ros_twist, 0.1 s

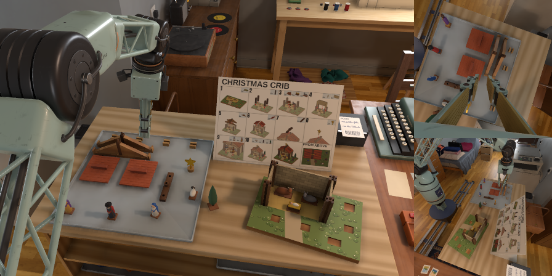R 986 69 171, -1 18 -98, 98 19 2, 26. Base. Camera 185 -286 888, 73 13 -67, 16 -99 -2

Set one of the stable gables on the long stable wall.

twist: {linear: {x: 0.040, y: 0.213, z: -0.025}, angular: {x: 0.10, y: 0.10, z: -0.57}}
gripper: {position: 0.026}
cmd_vel: {linear: {x: 0.000, y: 0.000}, angular: {z: 0.00}}
